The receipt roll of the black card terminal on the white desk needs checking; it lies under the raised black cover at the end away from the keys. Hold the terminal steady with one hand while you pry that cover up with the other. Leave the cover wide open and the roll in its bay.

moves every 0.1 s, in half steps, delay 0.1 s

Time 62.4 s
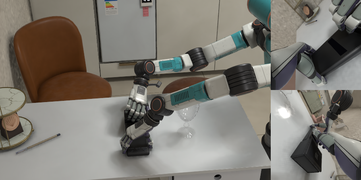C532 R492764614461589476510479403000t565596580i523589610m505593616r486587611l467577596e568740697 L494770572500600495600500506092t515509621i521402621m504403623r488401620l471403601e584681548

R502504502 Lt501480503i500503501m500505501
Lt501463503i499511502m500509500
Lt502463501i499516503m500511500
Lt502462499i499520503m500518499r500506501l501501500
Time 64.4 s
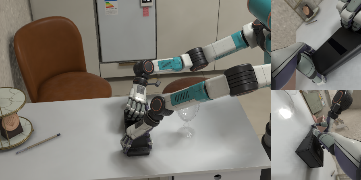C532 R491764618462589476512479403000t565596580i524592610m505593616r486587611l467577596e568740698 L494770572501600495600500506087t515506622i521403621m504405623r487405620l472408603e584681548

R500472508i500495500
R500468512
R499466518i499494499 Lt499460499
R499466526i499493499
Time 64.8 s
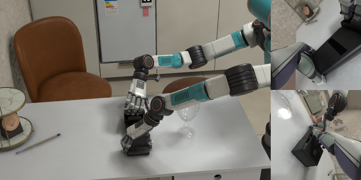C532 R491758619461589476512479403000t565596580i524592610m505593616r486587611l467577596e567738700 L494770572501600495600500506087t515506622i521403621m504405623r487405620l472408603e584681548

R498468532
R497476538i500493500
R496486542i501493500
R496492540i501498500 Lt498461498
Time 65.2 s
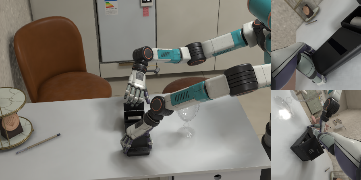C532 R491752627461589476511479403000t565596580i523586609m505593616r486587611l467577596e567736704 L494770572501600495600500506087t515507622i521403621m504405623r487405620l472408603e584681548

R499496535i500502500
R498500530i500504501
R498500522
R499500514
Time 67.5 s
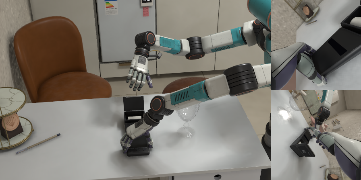C532 R495736637461589476511479403000t565596580i523589610m505593616r486587611l467577596e567732714 L494769572500600495600500506093t515510622i521400620m504403623r488402620l472406602e584680548

R541446530e507482538 L515418499t499511495i500488494m500486494r500484494l500485491
R528462522 L520404500t501511495i500493494m500487492r500484491
R514480511 L526398501t501508495i500492494m500490493r500491494l499490492e541458475
R505494505 L530404502t501504499r500494495l499493494e543478466
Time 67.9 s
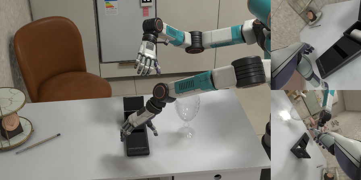C532 R504724643461589476512479403000t565596580i523589610m505593616r486587611l467577596e568728722 L497752572500600495600500506093t514523616i521387614m504386618r487386615l472392594e590671545

L524422501t500502499m500497498e536482474
L518442501t500502499e523486486
L510468502r500499500e511490496
hold
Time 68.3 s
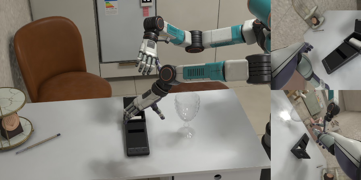C532 R504723643461589476512479403000t565596580i523589610m505593616r486587611l467577596e568728722 L502735572500600495600500506093t515525615i521381610m504380613r487380610l471385588e598666540

hold
hold
hold
hold
hold
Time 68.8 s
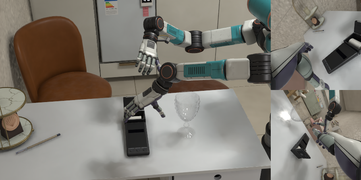C532 R504723643462589476512479403000t565596580i523589610m505593616r486587611l467577596e568728722 L502734572500600495600500506093t515525615i521381610m504380613r487380610l471385588e599665540

hold
hold
R502498500
hold
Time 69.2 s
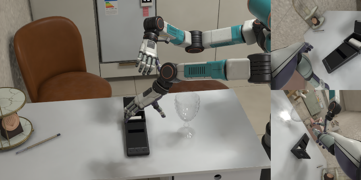C532 R504723643462589476512479403000t565596580i523589610m505593616r486587611l467577596e568728722 L503734572500600495600500506093t515525615i521381610m504380613r487380610l471385588e599665540

hold
L500498502
hold
hold
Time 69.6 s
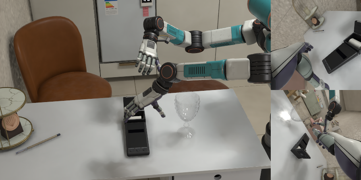C532 R504723643462589476512479403000t565596580i523589610m505593616r486587611l467577596e568728722 L502734572500600495600500506093t515525615i521381610m504380613r487380610l471385588e599665540

hold
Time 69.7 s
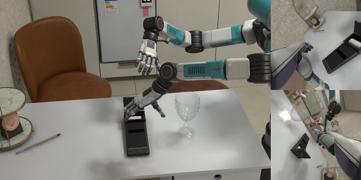C532 R504723643462589476512479403000t565596580i523589610m505593616r486587611l467577596e568728722 L502734572500600495600500506093t515525615i521381610m504380613r487380610l471385588e599665540

R502498498
hold
hold
hold
hold
hold
hold
hold
hold
hold
hold
hold
hold
hold
hold
hold
hold
hold
hold
hold
R500500500 L500500498
R500500498
hold
hold
R500498500
L502498500
R502498502
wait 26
L502498500
hold
R500500500 L500500502
R500500502 L498500502
L500498502
hold
hold
R500498498 L502498498
hold
hold
hold
hold
hold
hold
hold
hold
hold
hold
hold
hold
hold
hold
hold
hold
hold
hold
hold
hold
hold
hold
hold
hold
R500500498 L500500500
L500500498
hold
hold
hold
R502498500 L502498500
L502498502
hold
hold
hold
hold
hold
hold
hold
hold
hold
hold
hold
hold
hold
hold
hold
hold
R502498500
hold
R500500502 L500500500
R500500502 L498500502
hold
hold
hold
L505498497
hold
L502498498
hold
L500498500
done
